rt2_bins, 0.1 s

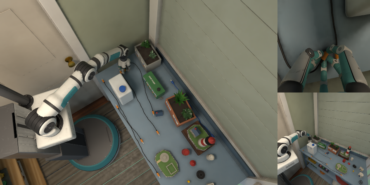R 586 391 17, -8 -14 -99, -66 75 -5, 14, tips 0 -14 146, 24 -8 146, 9 12 146, -9 13 146, -15 -5 146. Base. Camera 529 -332 1474, 7 32 -95, 95 -32 -4

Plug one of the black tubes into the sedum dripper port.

0 128 128 128 128 128 128 255 128 128 128 128 128 128 128 128 128 128 128 128 128 128 128 128 128 128
